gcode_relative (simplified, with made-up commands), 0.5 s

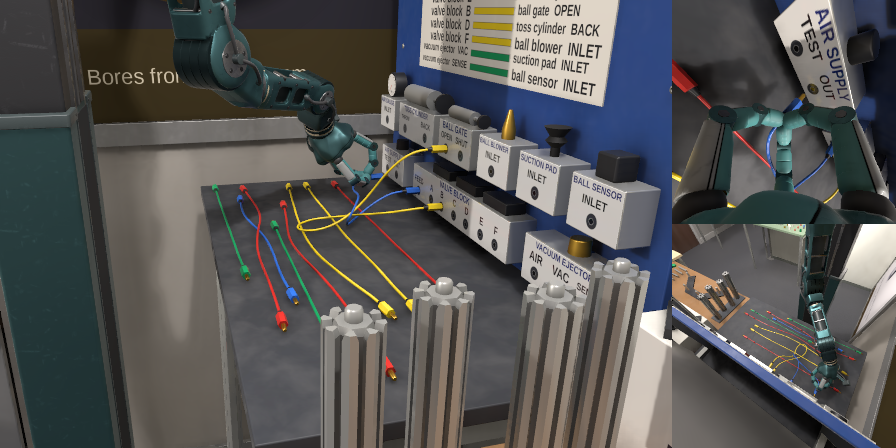R 439 272 42, 71 4 -70, 40 -84 36, 0, tips 0 -9 137, 6 3 135, -8 5 138. Base. Camera 55 -895 375, 25 91 -34, 97 -26 1

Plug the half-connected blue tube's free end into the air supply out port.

G91 G1 X10.2 Y1.4 Z3.6 A0.1 B0.7 C-2.2 S2.3
M100 (middle) -0.5 0.5 1.1
